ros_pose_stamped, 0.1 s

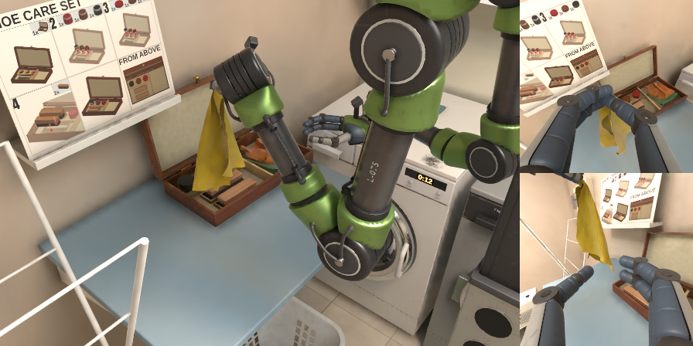R 431 -86 1160, 61 79 0, 79 -61 0, 36, tips 0 -27 145, 12 26 146, -12 26 147. L 515 127 1351, 88 -29 -37, -42 -84 -35, 0, tips 0 0 143, 12 0 145, -12 -9 147. Base. Camera -179 808 1815, 53 -61 -59, -75 -66 -1
right_pose: {position: {x: 0.4306, y: -0.0858, z: 1.1599}, orientation: {x: -0.635, y: -0.310, z: -0.636, w: 0.311}}
right_gripper: {position: 0.0358}
right_thumb: {thumb_x: 0.0000, thumb_y: -0.0269, thumb_z: 0.1453}
right_index: {index_x: 0.0115, index_y: 0.0262, index_z: 0.1464}
right_middle: {middle_x: -0.0115, middle_y: 0.0257, middle_z: 0.1468}
left_pose: {position: {x: 0.5150, y: 0.1273, z: 1.3507}, orientation: {x: -0.778, y: 0.285, z: -0.559, w: 0.019}}
left_gripper: {position: 0.0000}
left_thumb: {thumb_x: 0.0000, thumb_y: 0.0000, thumb_z: 0.1433}
left_index: {index_x: 0.0115, index_y: 0.0000, index_z: 0.1446}
left_middle: {middle_x: -0.0115, middle_y: -0.0088, middle_z: 0.1469}
base: {forward: 0.0000, left: 0.0000, turn_left: 0.000}

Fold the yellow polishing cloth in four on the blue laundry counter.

right_pose: {position: {x: 0.4306, y: -0.0849, z: 1.1599}, orientation: {x: -0.633, y: -0.310, z: -0.637, w: 0.311}}
right_gripper: {position: 0.0345}
right_thumb: {thumb_x: 0.0000, thumb_y: -0.0246, thumb_z: 0.1454}
right_index: {index_x: 0.0115, index_y: 0.0238, index_z: 0.1464}
right_middle: {middle_x: -0.0115, middle_y: 0.0234, middle_z: 0.1468}
left_pose: {position: {x: 0.5148, y: 0.1268, z: 1.3513}, orientation: {x: -0.778, y: 0.285, z: -0.560, w: 0.019}}
left_thumb: {thumb_x: 0.0000, thumb_y: -0.0253, thumb_z: 0.1257}
left_index: {index_x: 0.0115, index_y: 0.0191, index_z: 0.1330}
left_middle: {middle_x: -0.0115, middle_y: 0.0163, middle_z: 0.1338}
